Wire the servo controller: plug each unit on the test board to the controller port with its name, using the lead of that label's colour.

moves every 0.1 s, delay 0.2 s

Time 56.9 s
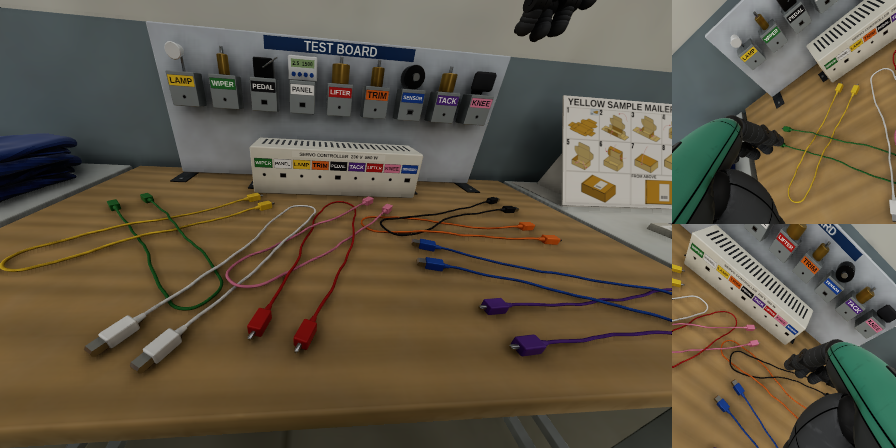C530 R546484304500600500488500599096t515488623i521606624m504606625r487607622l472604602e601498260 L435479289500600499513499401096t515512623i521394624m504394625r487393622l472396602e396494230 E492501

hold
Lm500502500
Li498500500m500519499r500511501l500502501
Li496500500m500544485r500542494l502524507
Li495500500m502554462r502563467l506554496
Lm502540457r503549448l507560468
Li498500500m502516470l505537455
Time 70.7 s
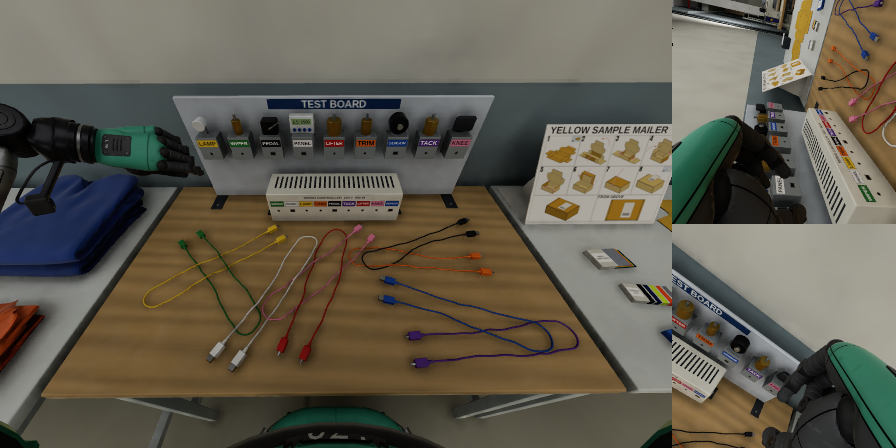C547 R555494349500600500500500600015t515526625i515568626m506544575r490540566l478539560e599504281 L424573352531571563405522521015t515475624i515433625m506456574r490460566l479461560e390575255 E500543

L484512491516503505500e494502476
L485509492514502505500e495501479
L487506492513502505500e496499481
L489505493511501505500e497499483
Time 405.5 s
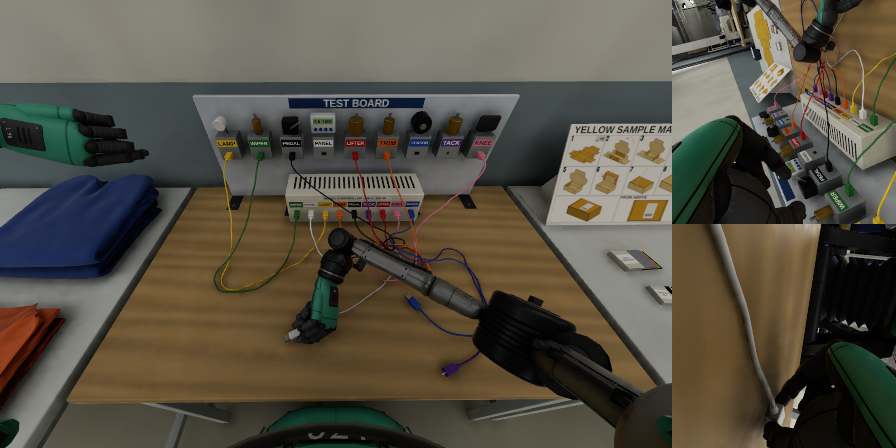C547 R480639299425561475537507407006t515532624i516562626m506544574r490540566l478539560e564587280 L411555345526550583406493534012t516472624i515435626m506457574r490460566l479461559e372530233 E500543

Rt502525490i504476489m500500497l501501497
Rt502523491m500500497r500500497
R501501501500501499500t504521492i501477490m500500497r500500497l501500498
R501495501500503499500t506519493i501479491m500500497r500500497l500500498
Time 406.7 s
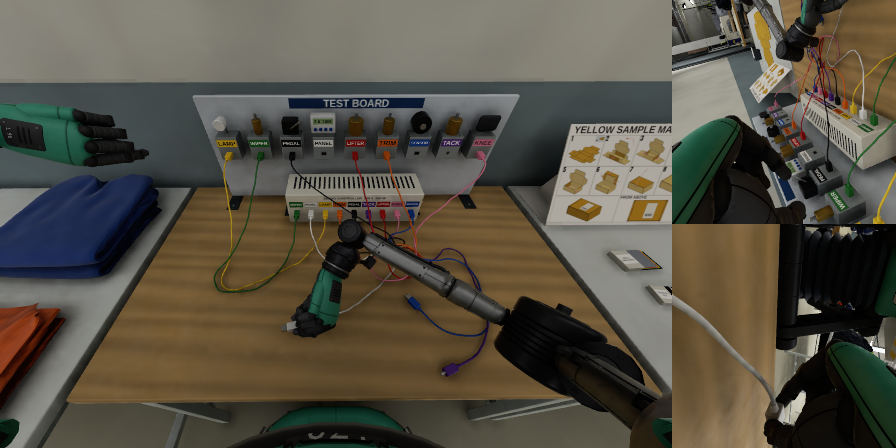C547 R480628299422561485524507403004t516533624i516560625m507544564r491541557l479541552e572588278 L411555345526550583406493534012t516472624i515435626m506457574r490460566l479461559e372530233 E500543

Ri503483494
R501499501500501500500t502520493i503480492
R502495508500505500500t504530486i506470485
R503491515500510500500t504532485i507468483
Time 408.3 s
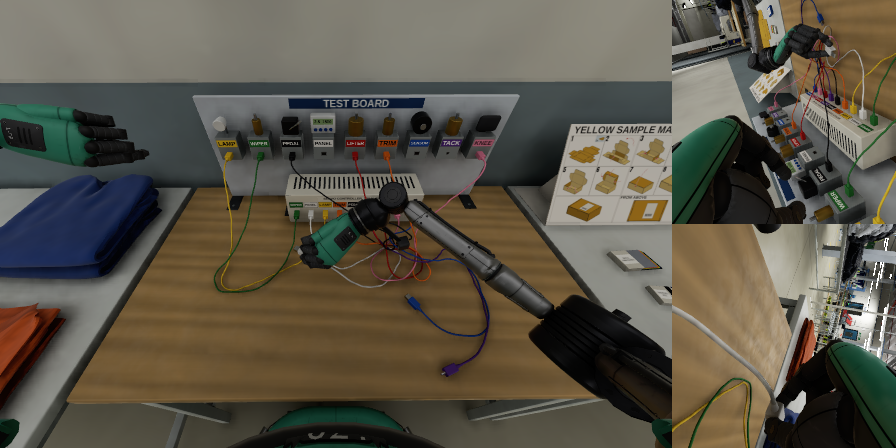C547 R485607333431560541453507412002t517535623i516559625m507545563r490543556l478542551e583585276 L411555345526550583406493534012t516472624i515435626m506457574r490460566l479461559e372530233 E500543

R503481528500519500500
R502482528500519501500
R502482527500518501500
R502482527500518500500
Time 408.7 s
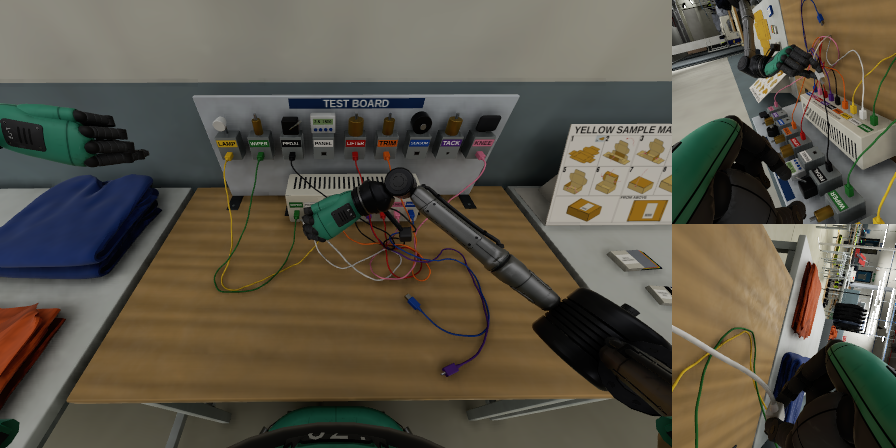C547 R487599346445560558431506428002t516535624i516559625m507545563r490543556l478542551e584583278 L411555345526550583406493534012t516472624i515435626m506457574r490460566l479461559e372530233 E500543

R502482528501519500500
R502482529501519500500
R502481528500519500500
R502481528500519501500
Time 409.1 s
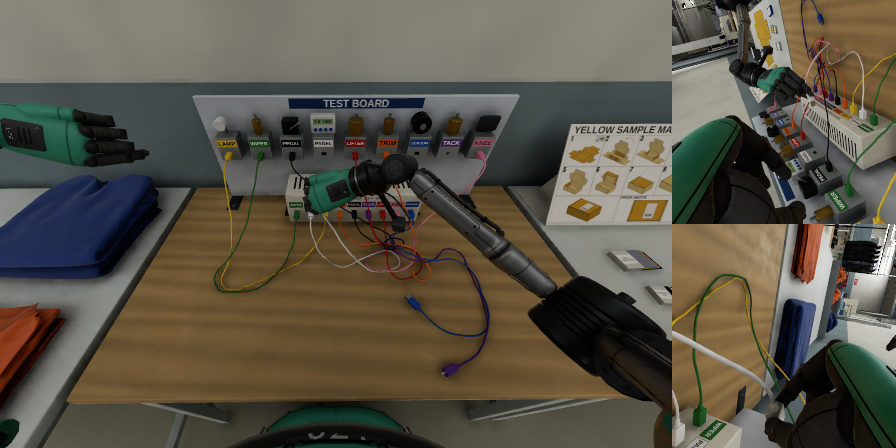C547 R488591358463560571413505450002t516535624i516559625m507545563r490543556l478542551e583580281 L411555345526550583406493534012t516472624i515435626m506457574r490460566l479461559e372530233 E500543

R502482528500518501500
R502482529500518500500
R502483529500519500500
R502487529500518500500
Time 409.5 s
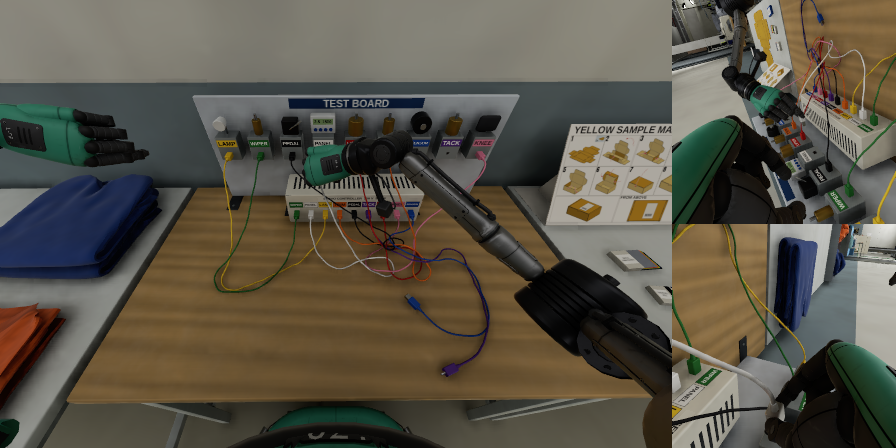C547 R489583371482560578403504475002t516535624i516559625m507545563r490543556l478542551e578577285 L411555345526550583406493534012t516472624i515435626m506457574r490460566l479461559e372530233 E500543

R502498530500514500500
R502509530500508500500
R502519528500504500500
R502523525
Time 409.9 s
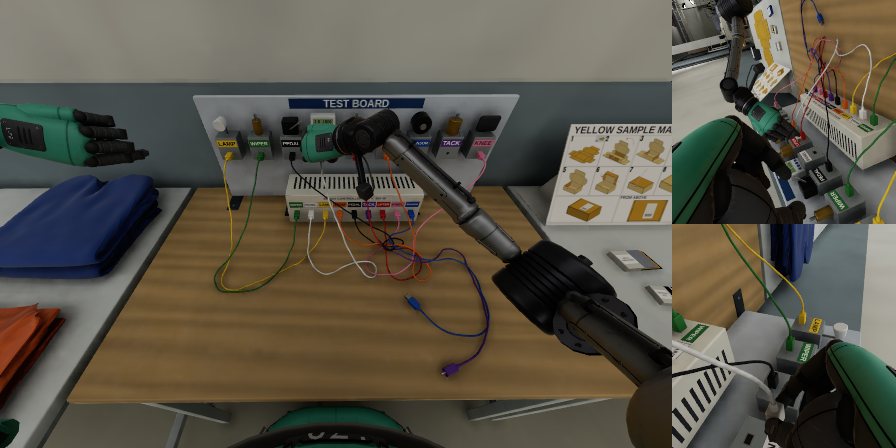C547 R491580384501560580400503498002t516535624i516559625m507545563r490543556l478542551e571573291 L411555345526550583406493534012t516472624i515435626m506457574r490460566l479461559e372530233 E500543

R501521520t502532485
R500516516
R500508509
R500503502
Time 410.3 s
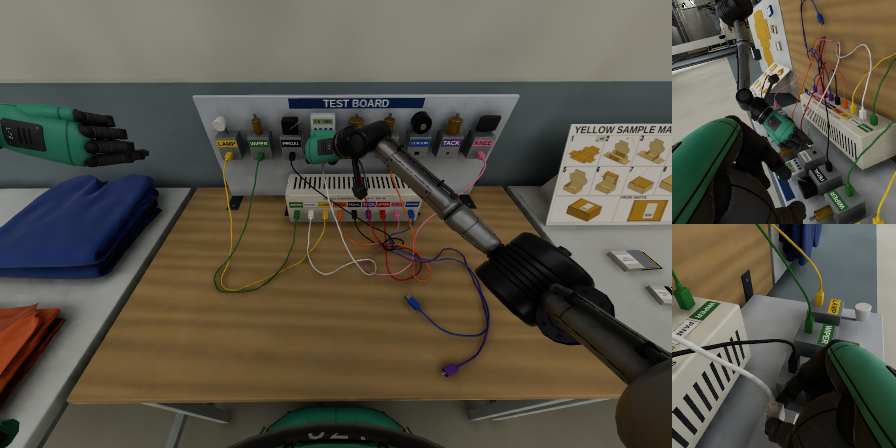C547 R491589395502560580400503500002t516535623i516559625m507545563r490543556l478542551e565572293 L411555345526550583406493534012t516472624i515435626m506457574r490460566l479461559e372530233 E500543

hold
hold
hold
R500500503500503503500
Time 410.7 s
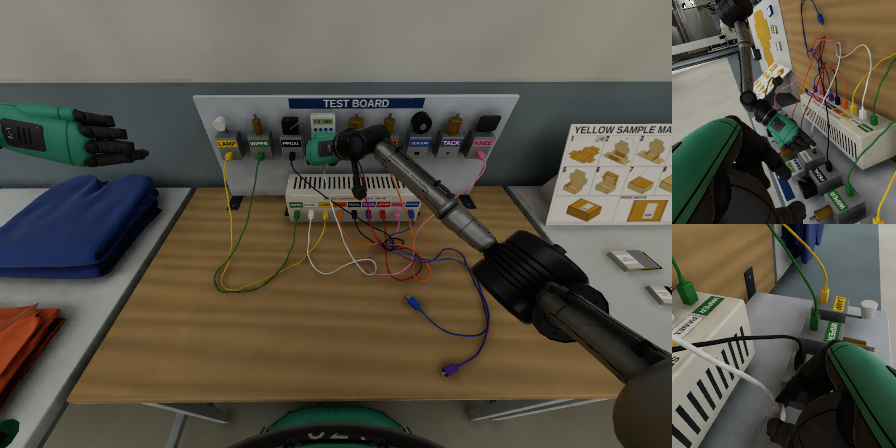C547 R491590396502560580400503500002t514535623i516559625m507545563r490543556l478542551e563571293 L411555345526550583406493534012t516472624i515435626m506457574r490460566l479461559e372530233 E500543

R500500505500505507500
R500500505
R500500505500501502500
R500499505500500500500
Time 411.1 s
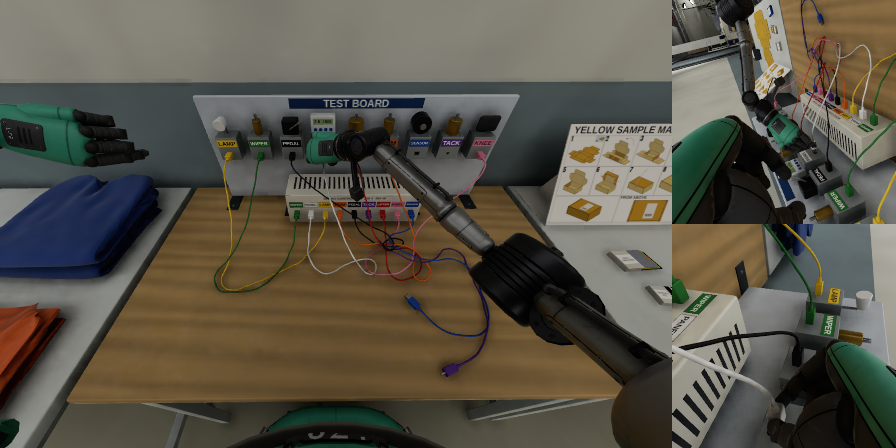C547 R492590397502561580400497505002t514535623i516559625m507545563r490543556l478542551e563572293 L411555345526550583406493534012t516472624i515435626m506457574r490460566l479461559e372530233 E500543

R501499504
R501498504500500499500
R501497504t506531485
R501500504
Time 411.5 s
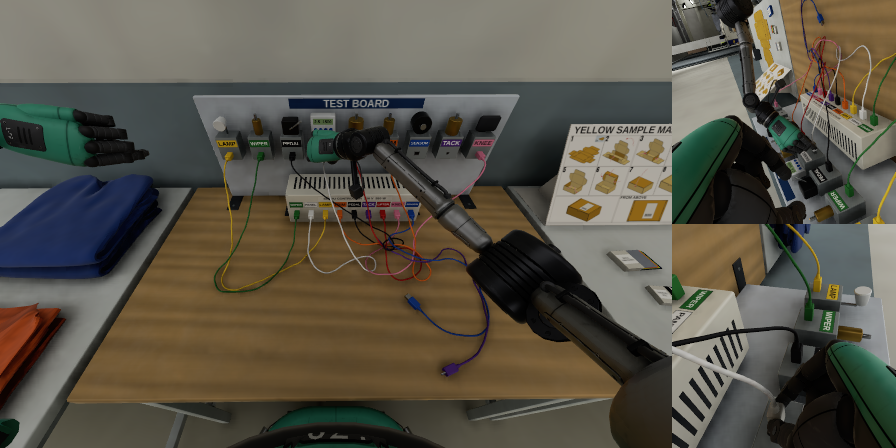C547 R492590399502561579400497505002t514535623i516559625m507545563r490543556l478542551e561571294 L411555345526550583406493534012t516472624i515435626m506457574r490460566l479461559e372530233 E500543

R501503504
R502501504500500499500
R502497504
R502498504
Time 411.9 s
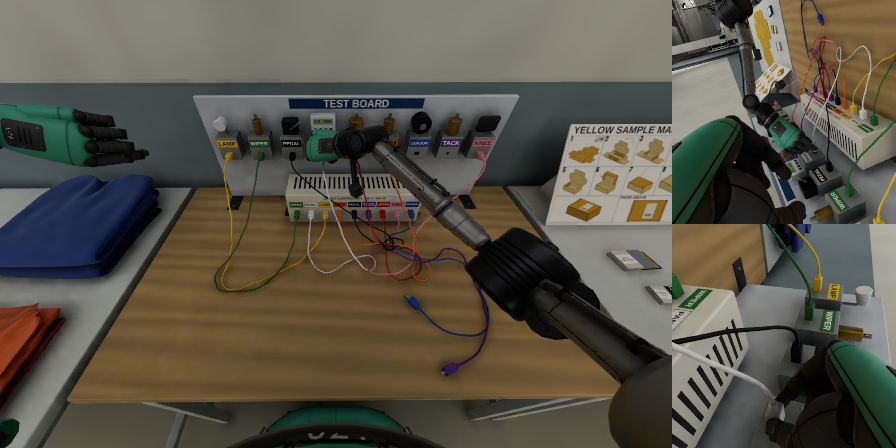C547 R491590400502561579400498505002t516535623i516559625m507545563r490543556l478542551e561570294 L411555345526550583406493534012t516472624i515435626m506457574r490460566l479461559e372530233 E500543

R502501504501500500500
hold
hold
R502501504
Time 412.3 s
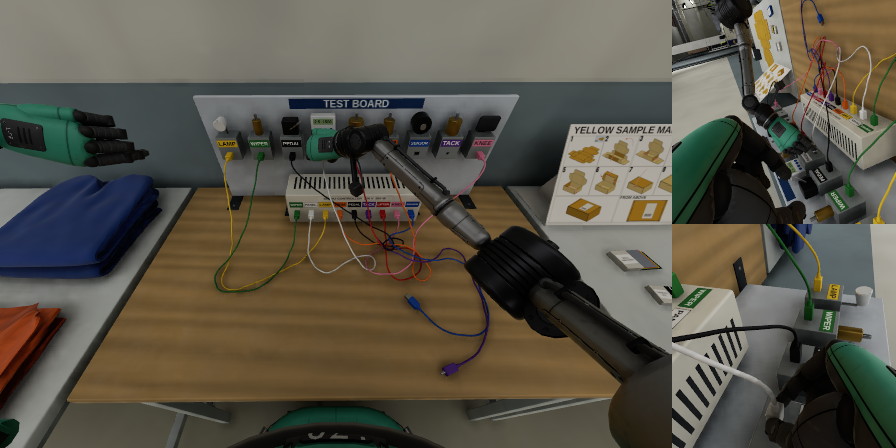C547 R491590400502561579400498504002t516535623i516559625m507545563r490543556l478542551e561570294 L411555345526550583406493534012t516472624i515435626m506457574r490460566l479461559e372530233 E500543

hold
R502501504500500499500
R503503506500499498500
R503504508500498496500
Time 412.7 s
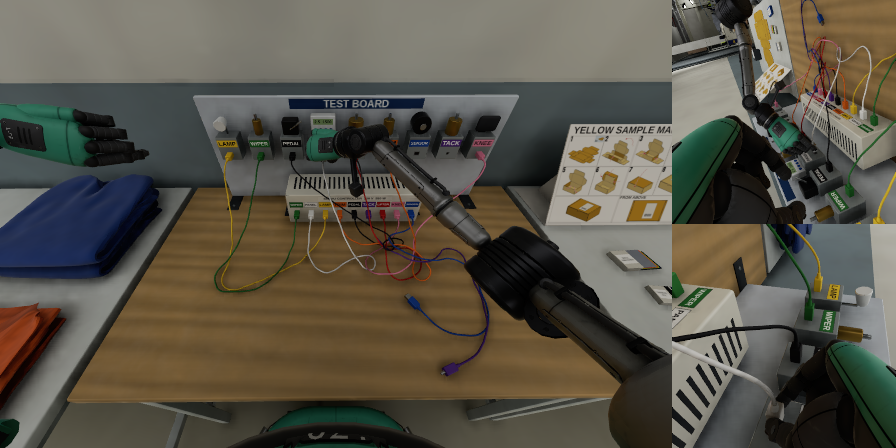C547 R491590400502561580400498504002t516535623i516559625m507545563r490543556l478542551e561570294 L411555345526550583406493534012t516472624i515435626m506457574r490460566l479461559e372530233 E500543

R503500509500498496500
R504497508501499497500
R504501508
R504505508500500499500
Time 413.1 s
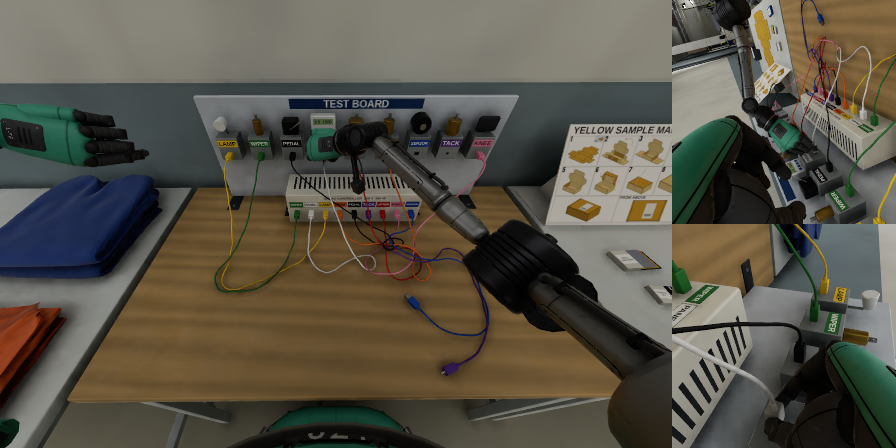C547 R492590401503561579400503501002t517535623i516559625m507545563r490543556l478542551e559568296 L411555345526549583406493534012t516472624i515435626m506457574r490460566l479461559e372530233 E500543

R504502508
R504498508
R504499508t501531485
R504502507
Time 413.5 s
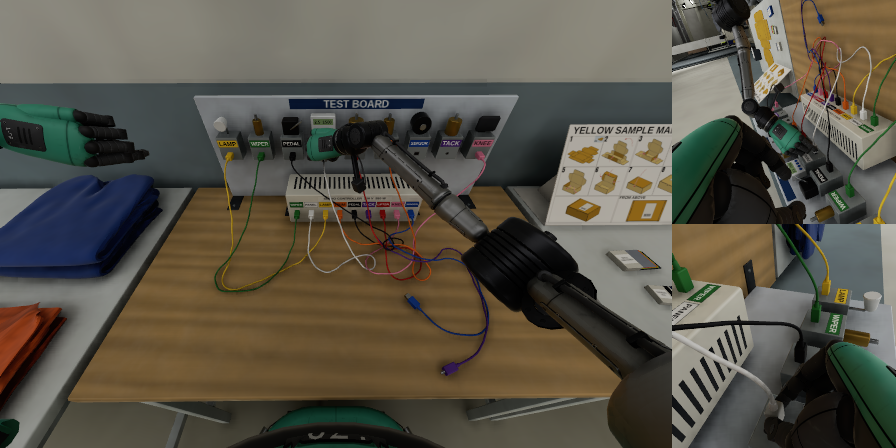C547 R492590402502561579400504500002t517535623i516559625m507545563r490543556l478542551e559567296 L411555345526549583406493534012t516472624i515435626m506457574r490460566l479461559e372530234 E500543

R504503507
hold
hold
R504504508501501498500
R504506509
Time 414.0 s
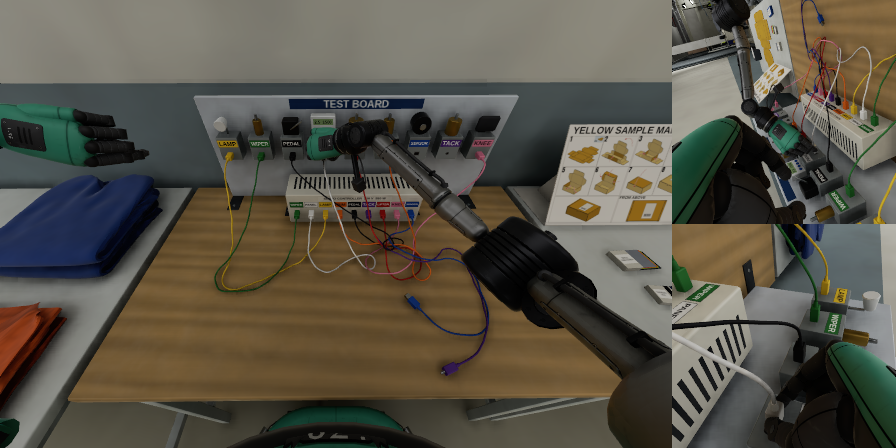C547 R492590402502561579400504500002t517535623i516559625m507545563r490543556l478542551e559567296 L411555345526549583406493534012t516472624i515435626m506457574r490460566l479461559e372530234 E500543

R505502510500501498500
R505499511500500498500t502532484
R505502511
R505505510
